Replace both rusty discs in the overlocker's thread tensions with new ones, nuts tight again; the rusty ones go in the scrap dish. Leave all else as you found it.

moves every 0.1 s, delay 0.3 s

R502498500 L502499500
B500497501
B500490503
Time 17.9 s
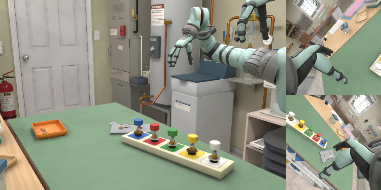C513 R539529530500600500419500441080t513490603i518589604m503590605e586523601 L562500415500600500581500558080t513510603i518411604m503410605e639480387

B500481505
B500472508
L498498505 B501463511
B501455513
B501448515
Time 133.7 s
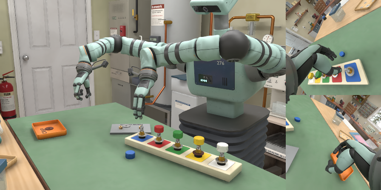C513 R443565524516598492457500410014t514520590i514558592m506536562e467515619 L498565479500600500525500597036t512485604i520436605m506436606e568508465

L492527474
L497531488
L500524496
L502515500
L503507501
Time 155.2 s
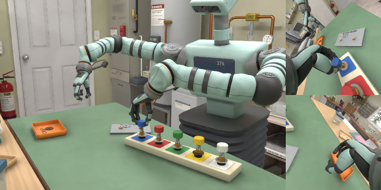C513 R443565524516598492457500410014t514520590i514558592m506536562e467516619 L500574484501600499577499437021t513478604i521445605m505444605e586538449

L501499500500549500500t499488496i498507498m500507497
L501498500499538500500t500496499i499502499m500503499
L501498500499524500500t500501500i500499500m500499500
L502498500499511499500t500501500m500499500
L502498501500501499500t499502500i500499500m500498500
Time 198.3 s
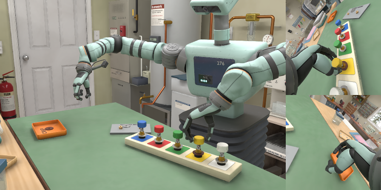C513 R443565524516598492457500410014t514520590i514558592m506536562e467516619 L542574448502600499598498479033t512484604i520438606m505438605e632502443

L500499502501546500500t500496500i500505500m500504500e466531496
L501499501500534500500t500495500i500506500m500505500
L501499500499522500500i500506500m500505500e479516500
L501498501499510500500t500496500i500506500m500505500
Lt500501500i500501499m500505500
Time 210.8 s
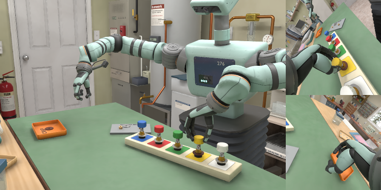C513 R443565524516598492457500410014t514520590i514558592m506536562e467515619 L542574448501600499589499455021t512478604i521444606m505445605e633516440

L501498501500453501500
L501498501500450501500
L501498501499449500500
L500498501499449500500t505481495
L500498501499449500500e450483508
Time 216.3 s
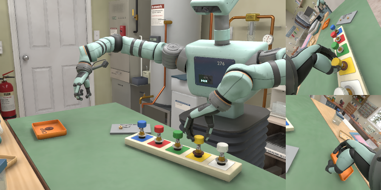C513 R443565524516598492457500410014t514520590i514558592m506536562e467515619 L542574448501600500597499478021t513478604i521445605m505444605e635513441

L501498500499450501500
Re499501497 L501498500499449500500e460488501
L501498500499449499500
L501498500499449499500
L501498500499451499500
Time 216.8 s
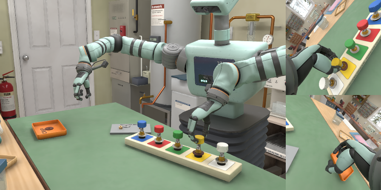C513 R443565524516598492457500410014t514520590i514558592m506536562e467515619 L542574448500600501578500563021t512478604i521445605m506444605e629507441

L501498500499457499500
L501498500499463499500e462483518
L502500502501464499500t504482495e455463536
L502500502501458498500e441446563
L502498501499455499500t502487497i498507499m500506498e441458570
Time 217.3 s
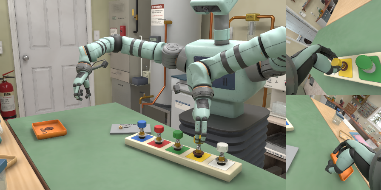C513 R443565524516598492457500410014t514520590i514558592m506536562e467515619 L542574448500600500498500600021t512478604i521445605m505444605e605498446

L500497500498464501500t499496499i499502499m500502499e458483550
L500497499499477501500t498501500i500500499m500499500e476497527
Lt499502500i500500499m500499500
L502498500501501500500t500502500i500499500m500499500
L501498501500510499500t501502500i500498501m500498500
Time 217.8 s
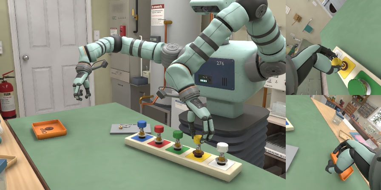C513 R442565524516598492457500410014t514520590i514558592m506536562e467515619 L542574448500600500432500573022t513478604i520444606m506443605e580479473

L501499501500519499500t501503500i500496501m500496500
L502499501500532500500i500497500
L502499500500544500500i500497500
L502499501501549500500e538502467
L502500501501550500500e553520447
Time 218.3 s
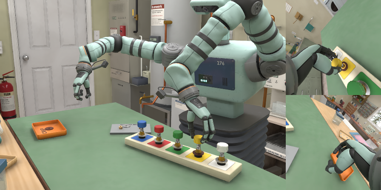C513 R443565524516598492457500410014t514520590i514558592m506536562e467515619 L542573448501600500437501578028t512482604i521442605m506441605e579477475

L501499499501550501500e559531446
L501498498500550501500i499499500e560533456
L501498499500550501500
L502499500500549501500
L502499500501549501500
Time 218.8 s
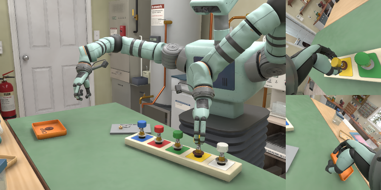C513 R443565524516598492457500410014t514520590i514558592m506536562e467515619 L542574448501600501522499598032t512484604i521439605m506438605e602482456

L502499500501549500500e529508496
L502499499501544500500
L500498498501538501500e509508497
L499498498500536501500e511528489
L500499499500539501500e512544484
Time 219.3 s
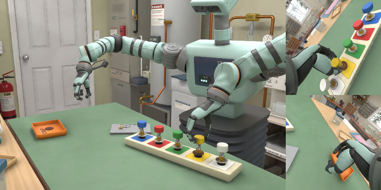C513 R443565524516598492457500410014t514520590i514558592m506536562e467515619 L542574448502600500592499540033t512484604i520438605m506438605e627492447

L502499500500543501500
L503499501501547500500
L501499502501550500500
L499498502501551501500
L500499502501548501500t500497500i500503500m500503500e466527496
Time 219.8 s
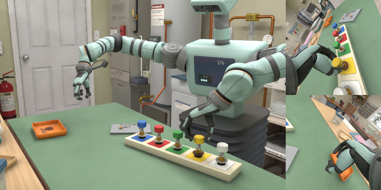C513 R443565524516598492457499410014t514520590i514558592m506536562e467514619 L542573447501600499594499467033t512484604i520438605m506438605e632506442

L501499501500537500500t500495500i500505500m500505500e471525498
L501499500499524500500t500495500i500505500m500505500e480518500
L501498501499512500500t500495500i500506500m500505500
Lt500496500i500501500m500505500
Li500503499m500502499
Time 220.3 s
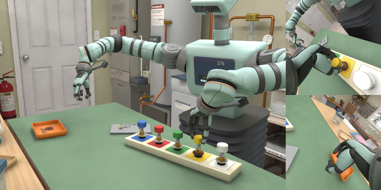C513 R443565524516598492457500410014t514520590i514558592m506536562e467515619 L542574448500600501536501407029t512482604i520440605m506441605e618521439

Lt501489497i500505498m500504498
L502499500500499500500t502482494i499509497m499507496
L502498500500493500500t502481494m499508497
L502498501500484500500t502481494i499510497m500509497
L502498501500469500500
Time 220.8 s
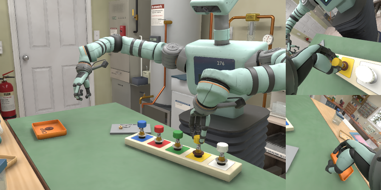C513 R443565524516598492457500410014t514520590i514558592m506536562e467515619 L542574448500600500526500403022t512479605i520443605m506444605e616522439

L502498501500456500500
L502498501499451500500i498510498
L502498501499450500500
L502498501500450500500
L501498501500452501500t505482495m499509497
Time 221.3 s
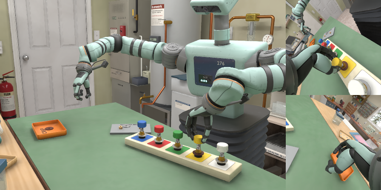C513 R443565524516598492457500410014t514520590i514558592m506536562e467515619 L542574448501600500572499430021t511478604i521444605m506444605e626521439

L502498501500452500500
L502498502500452500500
L501498501500451500500e484491500
L501498501500450501500
L500498501499449500500
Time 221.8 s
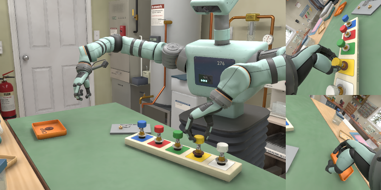C513 R443565524516598492457500410014t514520590i514558592m506536562e467515619 L542574448501600500599499515021t512477604i520444606m505444605e636510441

L500498501499449500500e454485504
L500498501499449500500
L500498501499449499500
L500498501499454499500
L500498501499461499500
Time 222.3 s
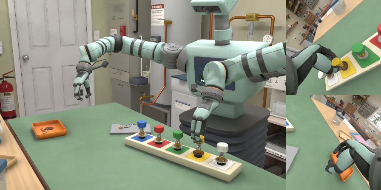C513 R443565524516598492457500410014t514520590i514558592m506536562e467515619 L542574448500600501554499584021t512478604i520444606m505445605e621504442

L500499502500464499500e456468531
L501500502500459498500e442445560
L501498500499454499500t504485496i499508498m500507498e438452573
L499496499498461501500t500495499i499504499m500502499e455478554
L499497499499474501500t498501500i499500500m500499500e473495531
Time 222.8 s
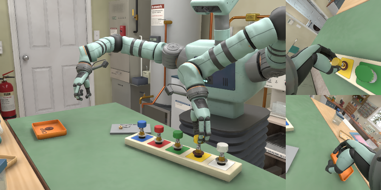C513 R443565524516598492457500410014t514520590i514558592m506536562e467515619 L542574448501600501468499595020t512477604i520443606m505445605e597492452

L501498498500488501500t499502500i499500500m500499500
L501498499500499500500t500502500i500499500m500499500
L501498500500508500500t501502500i500498500m500498500
L501498500500516500500t502504500i500495500m500495500
L502498500500530500500i500496500m500495500
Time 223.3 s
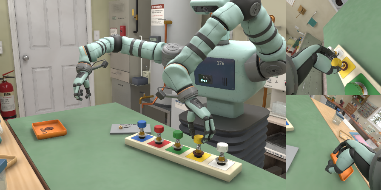C513 R443565524516598492457500410014t514520590i514558592m506536562e467515619 L542573448500600500426500568024t510480604i519442606m505443605e578479475

L502499500500543500500
L502499501500548500500e534499473
L502499501500550500500e549516452
L501499499500550501500m500501500e557526448
L501498498500549501500
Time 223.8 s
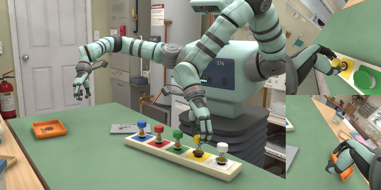C513 R443565524516598492457500410014t514520590i514558592m506536562e467515619 L542573448501600500471500596033t512483604i519437606m505437606e584475472

L502498499500549501500
L502498500501550501500i501501500
L502499500501549500500
L502500499500547500500
L501500499501543500500e520510495
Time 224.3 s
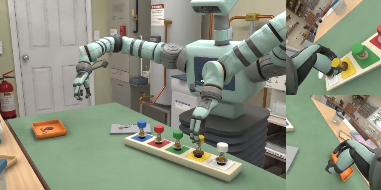C513 R443565524516598492457500410014t514520590i514558592m506536562e467515619 L542573448501600500553500585033t512484604i519437606m505438606e613485451

L500499499501539500500e512511495
L500499499501537501500e512524490
L500499499500538501500e513540485
L501499499500542501500
L502499500501546500500
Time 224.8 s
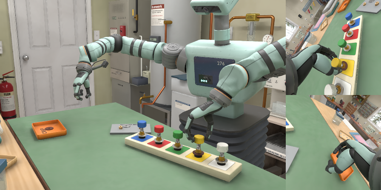C513 R443565524516598492457500410014t514520590i514558592m506536562e467515619 L542573448502600500599498515033t512484604i520438606m505438606e628492447

L501498501501549500500
L500498502501550501500
L500498502501550501500t500499500i500503500m500502500e466530495
L501499502500541500500t500495500i500507500m500506500
L501500501500528500500e477519500
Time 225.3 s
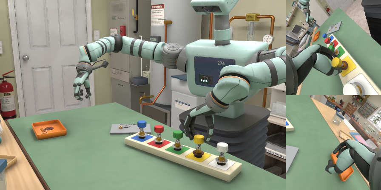C513 R443565524516598492457500410014t514520590i514558592m506536562e467515619 L542573447501600500573499431033t512484604i520438606m505438606e628511440

L501499501500515500500t500495500i500507500m500506500
Lt500501500i499502499m500506500
L502499500t500499500i499504499m500501500
L502499500t501491498i499507498m500504498
Lt502483496i499510498m500506497
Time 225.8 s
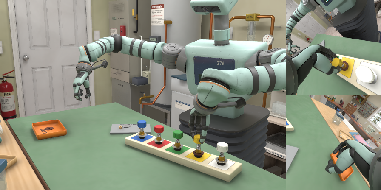C513 R443565524516598492457500410014t514520590i514558592m506536562e467515619 L542573448500600501526501403024t512481605i521443606m505444606e616522439

L502499500499495500500t502479494i499512497m500509496
L502498500499488500500
L502498500500474500500i498512496m500509496
L502499500500459500500
L502498500500451500500
L502498500500449500500
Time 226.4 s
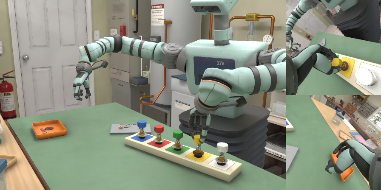C513 R443565524516598492457500410014t514520590i514558592m506536562e467515619 L542573448500600500531500405021t512479604i521445606m505445605e618522439

L502498500499450501500
L502498500499451501500
L502498501500452501500t505480494
L502498501500452501500
L502498501500451501500
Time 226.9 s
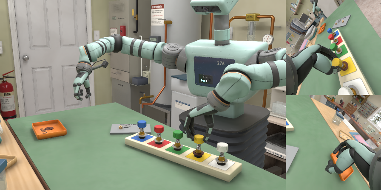C513 R443565524516598492457500410014t514520590i514558592m506536562e467515619 L542573448501600499594498465021t511479604i521446606m506445605e634514440

L501498501500450501500
L501498502499449501500e466491500
L501498502499449500500
L500498501499449500500e451482507
L500498501499449500500
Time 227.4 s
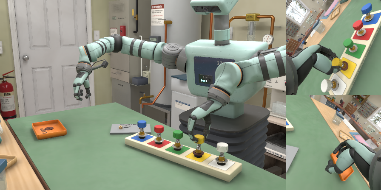C513 R443565524516598492457500410014t514520590i514558592m506536562e467515619 L542573448501600501584499554021t512479604i521445606m506445605e631507441

L500497501499453500500
L500497501499460499500
L500498501499465499500e461479522
L501500503500463499500e450454547
L501499502500457499500e441447568
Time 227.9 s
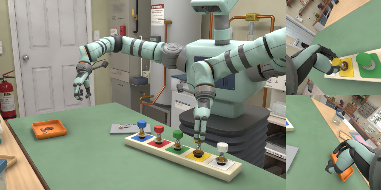C513 R443565524516598492457500410014t514520590i514558592m506536562e467515619 L542573448500600501515499599021t513479604i521445606m506445605e607498446

L500496500498458500500e448468563
L499496499498468501500e465489542
L500496499499481501500e481498522
L500496499500492501500e491501509
L500496499
